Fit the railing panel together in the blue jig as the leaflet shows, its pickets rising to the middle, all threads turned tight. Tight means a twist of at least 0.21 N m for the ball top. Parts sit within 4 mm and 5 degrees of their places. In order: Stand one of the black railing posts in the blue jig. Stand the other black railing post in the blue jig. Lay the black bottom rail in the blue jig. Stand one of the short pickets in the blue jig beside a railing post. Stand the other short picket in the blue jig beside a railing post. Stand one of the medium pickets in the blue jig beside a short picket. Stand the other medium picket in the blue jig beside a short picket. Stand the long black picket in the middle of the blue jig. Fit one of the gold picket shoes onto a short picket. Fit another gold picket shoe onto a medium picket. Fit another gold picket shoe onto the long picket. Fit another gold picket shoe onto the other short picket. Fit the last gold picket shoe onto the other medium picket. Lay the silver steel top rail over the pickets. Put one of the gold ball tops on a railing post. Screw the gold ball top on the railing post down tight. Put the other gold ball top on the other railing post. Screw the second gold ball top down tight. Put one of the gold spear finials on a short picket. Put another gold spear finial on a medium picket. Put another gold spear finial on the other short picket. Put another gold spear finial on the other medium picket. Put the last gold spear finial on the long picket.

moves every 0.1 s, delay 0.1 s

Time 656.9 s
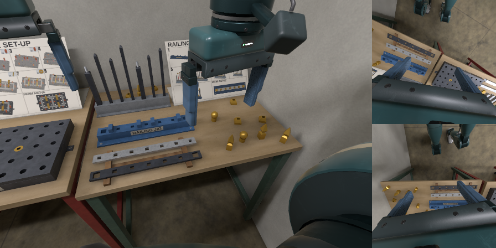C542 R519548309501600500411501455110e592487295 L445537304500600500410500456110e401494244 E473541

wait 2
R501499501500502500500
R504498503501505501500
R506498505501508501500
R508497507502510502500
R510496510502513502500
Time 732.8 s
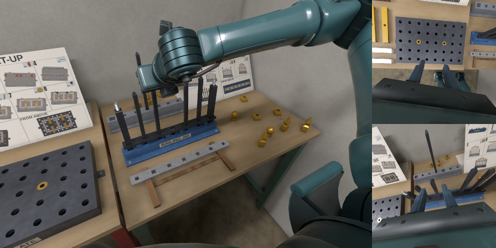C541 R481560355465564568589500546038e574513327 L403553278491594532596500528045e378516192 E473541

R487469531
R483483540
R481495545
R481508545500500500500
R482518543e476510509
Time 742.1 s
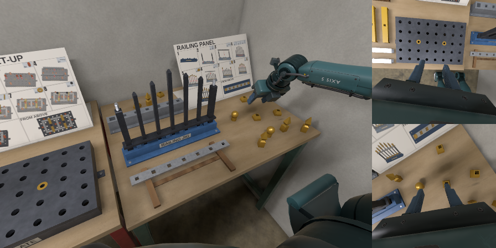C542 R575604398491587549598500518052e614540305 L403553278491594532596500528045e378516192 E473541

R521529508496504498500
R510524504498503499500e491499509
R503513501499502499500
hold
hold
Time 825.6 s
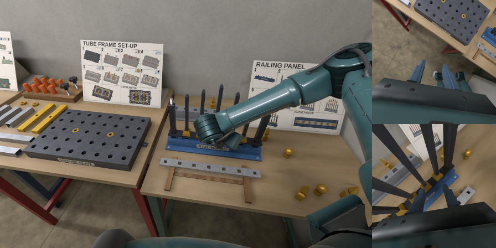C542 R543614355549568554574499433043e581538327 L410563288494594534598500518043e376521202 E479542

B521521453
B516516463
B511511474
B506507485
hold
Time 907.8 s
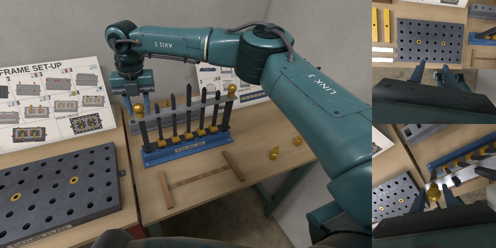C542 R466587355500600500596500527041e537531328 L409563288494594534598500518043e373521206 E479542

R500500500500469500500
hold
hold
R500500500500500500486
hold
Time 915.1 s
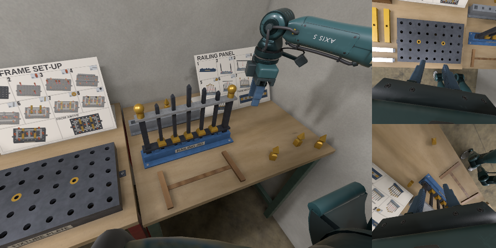C542 R558585366501600501488501401045e608532309 L409564288494594534598500518043e373521206 E479542

R533541486500503500500
R533541487500504500500
R533542487500504500500
R532541487500504500500
R531539487500503499500
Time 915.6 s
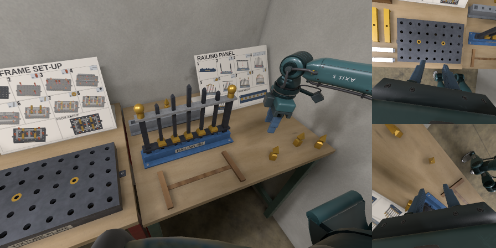C542 R576608358501600500482500402045e618540297 L409564288494594534598500518043e373521206 E479542

R526532489500503499500
R519523493
R511513496500501500500
hold
hold
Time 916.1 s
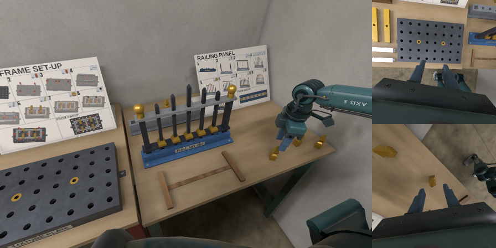C542 R588622353501600500478500402045e622543291 L409564288494594534598500518043e373521206 E479542

hold
hold
R500510502
R500521504
R499527504501499500500
R499527503
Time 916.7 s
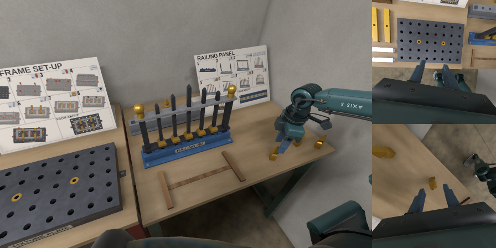C542 R588627354501600499478500402045e621543293 L409564288494594534598500518043e373521206 E479542

R500527501
R501526501e493502512
R500523501
R500518501
R500511499
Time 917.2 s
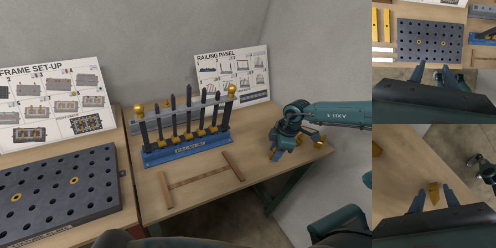C542 R588641355501600500479500402045e617545299 L409564288494594534598500518043e373521206 E479542

hold
hold
R500500500500500500460
R500500500500500500460
R500500500500500500460
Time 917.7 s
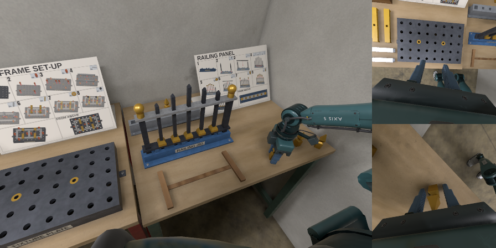C542 R588644354501600500479500402039e617546300 L409563288494594534598500518043e373521206 E479542

R500500500500500500466
hold
hold
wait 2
R500487500
R500475500
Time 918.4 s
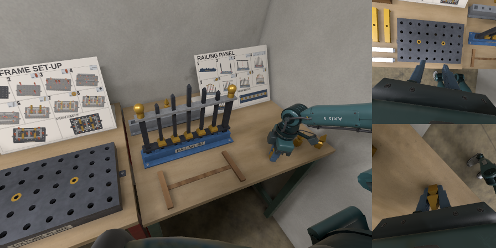C542 R588644354501600500479500402020e617546300 L409563288494594534598500518043e373521206 E479542

R496467502
R490465504
R480464506
R471463509
R466462511
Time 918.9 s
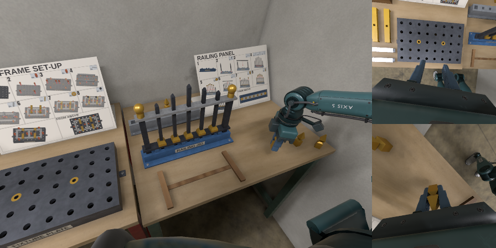C542 R584627356501600501479501402020e619543296 L409563288494594534598500518043e373521206 E479542

R466461511
R466461510e486488517
R466462510e484485518
R466461511
R467462510
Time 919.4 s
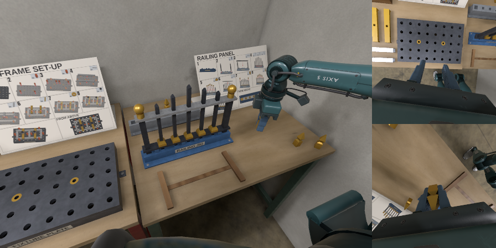C542 R566606362501600501478501402020e612538305 L409564288494594534598500518043e373521206 E479542

R466461511
R466461511
R466461511
R466463510
R467466510500497501500
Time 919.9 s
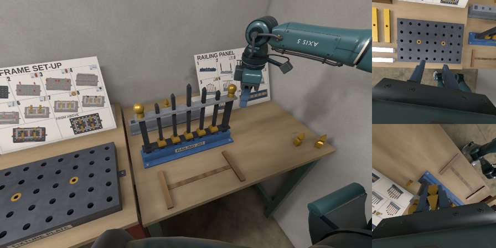C542 R548585368502600501478501402020e601530315 L409563288494594534598500518043e373521206 E479542

R470473510500493500500
R478484507500484500500
R488496504500475500500
R495503502500471500500
R497505501500472500500
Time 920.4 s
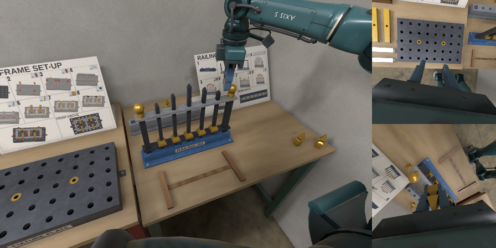C542 R534574372502600500501500400020e589525321 L410563288494594534598500518043e373521206 E479542

R498506500500477500500e499500501
R499506500500484500500
R500503500500492501500
R500501500
R500500500500500500500
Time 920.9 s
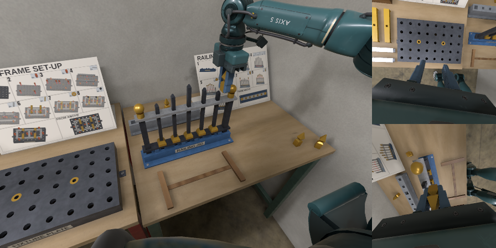C542 R533576372501600500536500407020e588526321 L409564288494594534598500518043e373521206 E479542

hold
R499500502
R496501510
R492503518500500499500
R492507518
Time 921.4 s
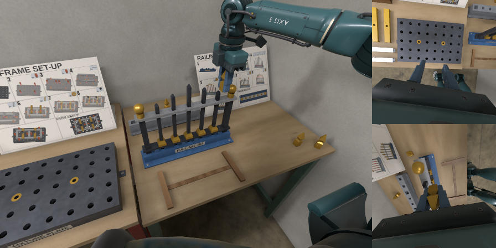C542 R533577374501600500536500407020e587526322 L409564288494594534598500518043e373521206 E479542

R495511512
R498513505
R499514502
R500517500
R501518500
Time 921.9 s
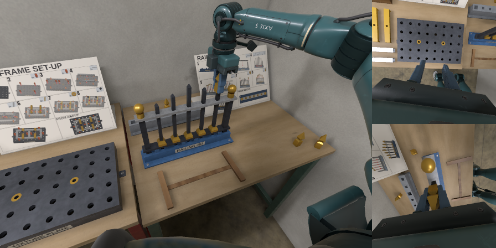C542 R530582379502600500536500407020e581528325 L409564288494594534598500518043e373521206 E479542

R501511500
R500504500
hold
hold
R500501500500500500514
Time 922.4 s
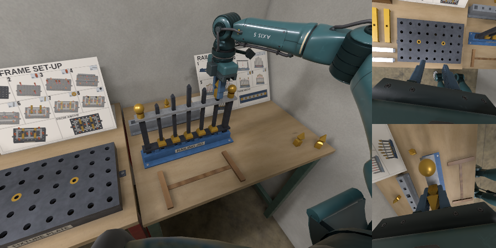C542 R530587379502600500536500407020e582530325 L409564288494594534598500518043e373521206 E479542

hold
hold
hold
R500492500
R500479500
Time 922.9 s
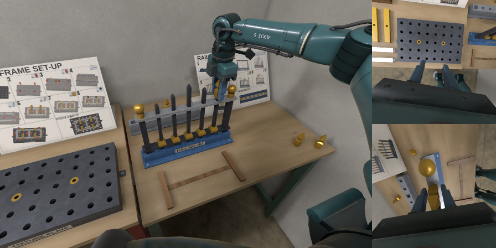C542 R530587379502600500536500407034e582530325 L409564288494594534598500518043e373521206 E479542

R499466500
R499459500
R501456500500500499509
R503455500
R514470499500501500500
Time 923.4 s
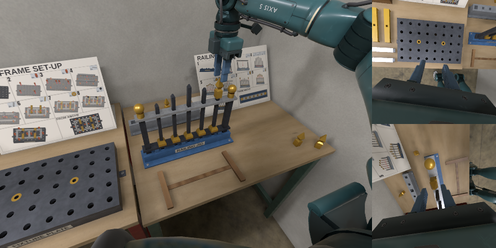C542 R530568380503600501536500407039e580524324 L409564288494594534598500518043e373521206 E479542

R532498497
R545521497499502500500e534508487
R547530497
R544531497500501500500
R544531496500501500500
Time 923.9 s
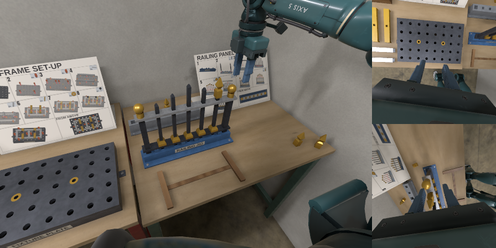C542 R549571378503600500534499406043e591524319 L409563288494594534598500518043e373521206 E479542

R545531497500501500500
R545531497500501500500
R544531497500501500500
R544530496500502500500
R544531497
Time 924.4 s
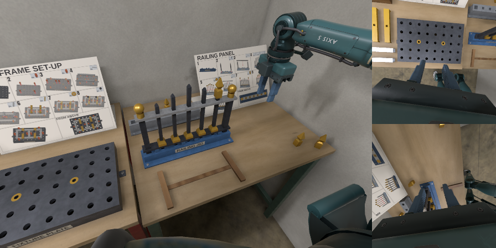C542 R573588376502600500532499405043e606533311 L409563288494594534598500518043e373521206 E479542

R544531497
R544531497500501500500
R545530497500502500500
R545530497
R544531497500501499500
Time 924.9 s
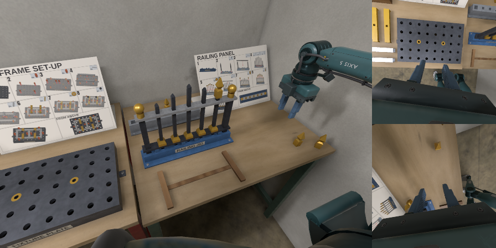C542 R597604375502600499530499405043e614539303 L409563288494594534598500518043e373521206 E479542

R543530497
R542529497500501500500
R537525497
R528519498501501500500
R517512499
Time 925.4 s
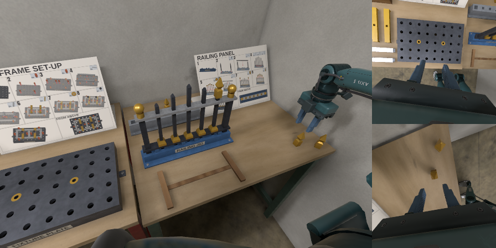C542 R618619373502600498529498404043e615543301 L409563288494594534598500518043e373521206 E479542

hold
hold
hold
hold
hold
R500511500500501500500e497500506
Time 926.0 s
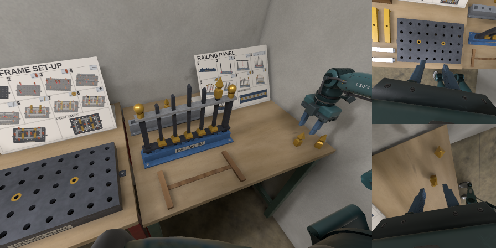C542 R621622373502600499528499404043e615544302 L409563288494594534598500518043e373521206 E479542

R500523500
R500528500
R500529500
R500528500
R500526500
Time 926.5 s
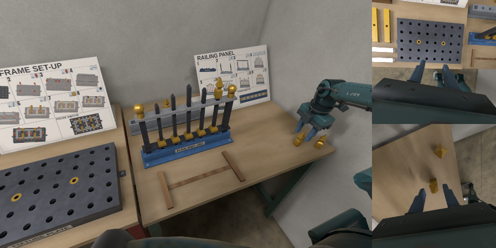C542 R621633373502600499528499404043e612547305 L409564288494594534598500518043e373521206 E479542

R500523500
R500520500
R500512500
R500504500
hold
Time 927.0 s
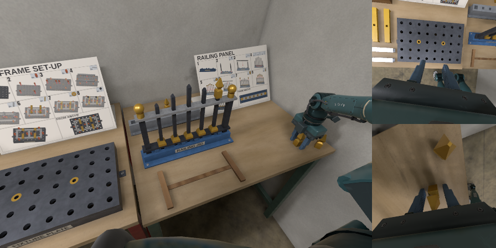C542 R621644373502600499528498404043e608553308 L409564288494594534598500518043e373521206 E479542

R500499500500501500460
R500500500500500500460
R500500500500500500460
R500500500500500500466
hold
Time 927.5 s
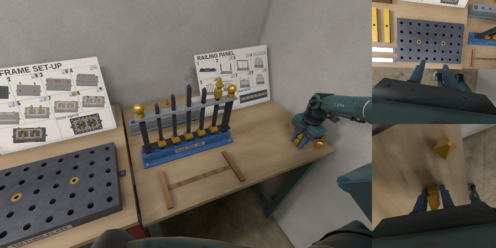C542 R621644373502600499528499404025e608553308 L409564288494594534598500518043e373521206 E479542

hold
hold
hold
R500487500
R500475502
R498469507
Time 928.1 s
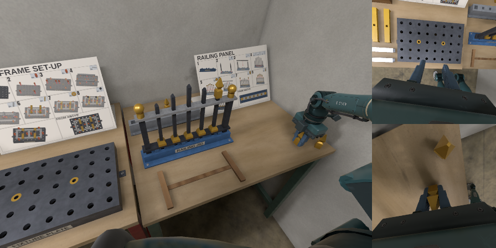C542 R621640373502600499527499404020e609552307 L409564288494594534598500518043e373521206 E479542

R494470515
R487473527499499500500
R479476534
R469475525500499500500
R462472511501499500500
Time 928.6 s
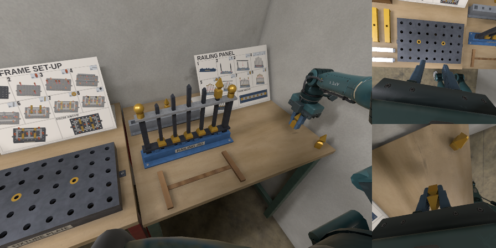C542 R614626385502600498528498404020e603549314 L409564288494594534598500518043e373521206 E479542

R458471497
R457473489500499501500e514480489 Le500500500
R457474485499498501500
R457474484
R457474483500499500500
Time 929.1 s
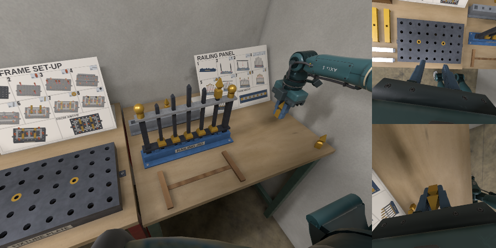C542 R592611382502600499530499405020e607539311 L409564288494594534598500518043e373521206 E479542

R457474483500499500500
R456474484
R456475484499499501500
R457474484
R457474484500499500500e491488507
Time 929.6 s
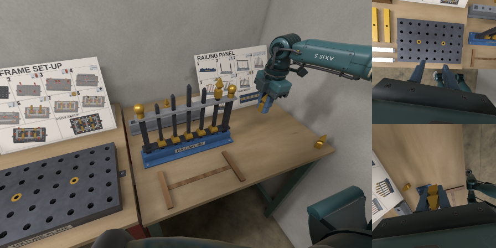C542 R569597373501600500532500405020e608535309 L409564288494594534598500518043e373521206 E479542

R457474484500498500500e489487508
R456474484e487487509
R457474484e485488510
R457474484499499500500e481484511
R457474485
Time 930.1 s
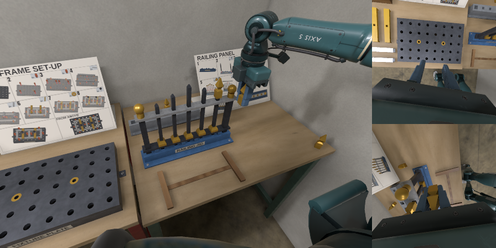C542 R545583364501600500533500406020e602528313 L409564288494594534598500518043e373521206 E479542

R456475489500499501500
R457477500500498501500
R461481511
R471489517
R483496517
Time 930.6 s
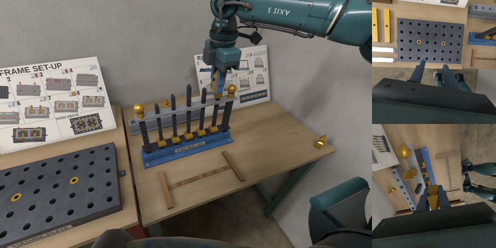C542 R523571364501600500536499407020e587520321 L409563288494594534598500518043e373521206 E479542

R493499511
hold
R500500501501499500500
hold
hold
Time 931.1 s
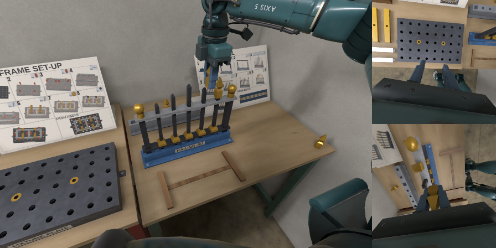C542 R520570368501600501536500407020e581520323 L409563288494594534598500518043e373521206 E479542

R497501510
R493504519500500499500
R492509518
R495513512
R498513506
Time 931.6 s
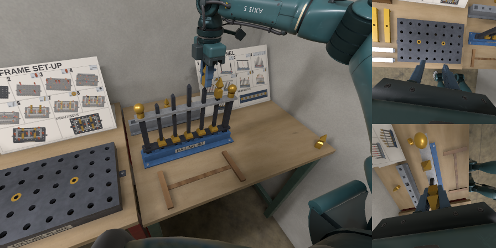C542 R518573374502600500536499407020e575521325 L410563288494594534598500518043e373521206 E479542

R500513502
R500516500
R500518499
R500512500
hold
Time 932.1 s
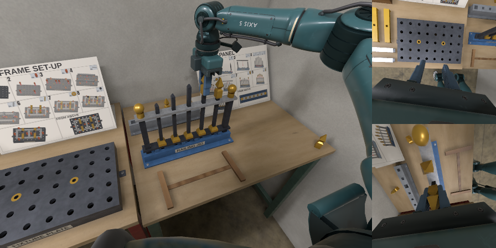C542 R518581374502600500536500407020e575524326 L409563288494594534598500518043e373521206 E479542

R500500500
hold
R500500500500500500514
hold
hold
hold
